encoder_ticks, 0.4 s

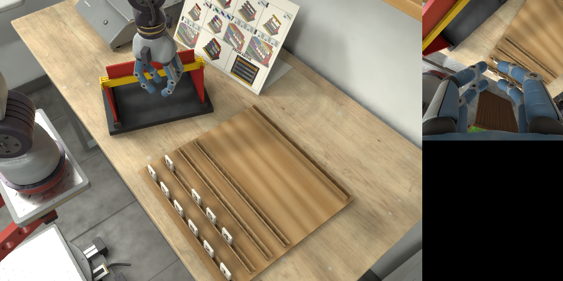R joints 25 -3 117 -2 66 32, 622 -166 270, -1 -3 -100, 57 -82 2, 15, tips 19 -16 146, 18 16 147, -18 16 147, -18 -16 146. Torso joints 413. Base. Camera 332 -745 900, 36 47 -80, 79 -61 0
2329,2015,3379,2025,2793,2409,15,19,-16,146,18,16,147,-18,16,147,-18,-16,146,413,0,0,2048

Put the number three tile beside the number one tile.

2445,2076,3402,2031,2708,2091,16,19,-15,147,18,16,147,-18,16,147,-18,-15,147,413,0,0,2048
